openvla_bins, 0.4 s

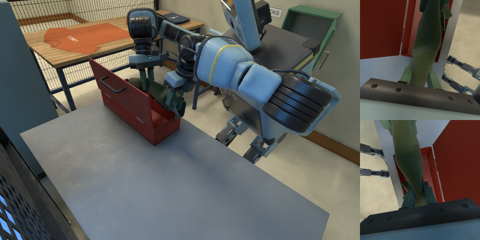R -124 -132 778, 5 92 39, -68 32 -66, 21. L -24 -69 716, -31 66 68, 69 -34 64, 32. Base. Camera 610, 7 -75 -66

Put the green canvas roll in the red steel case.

79 102 158 120 124 133 26 79 103 158 122 122 134 54 128 128 128
